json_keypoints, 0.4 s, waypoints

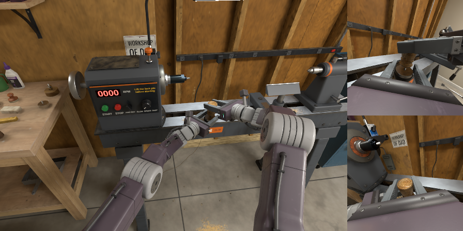R 691 -270 94, 83 45 -32, 47 -88 0, 43. L 682 -277 32, 66 -74 -14, -74 -67 0, 53. Camera 26 -12 612, 76 -10 -65, -13 -99 0
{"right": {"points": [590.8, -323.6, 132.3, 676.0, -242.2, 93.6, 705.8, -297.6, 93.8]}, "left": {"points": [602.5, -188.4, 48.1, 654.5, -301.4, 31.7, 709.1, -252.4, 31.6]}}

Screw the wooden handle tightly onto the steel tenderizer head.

{"right": {"points": [590.6, -326.2, 131.2, 670.5, -236.7, 92.2, 708.5, -304.6, 91.9]}, "left": {"points": [602.4, -188.5, 46.7, 658.1, -298.0, 29.6, 705.1, -255.9, 29.3]}}
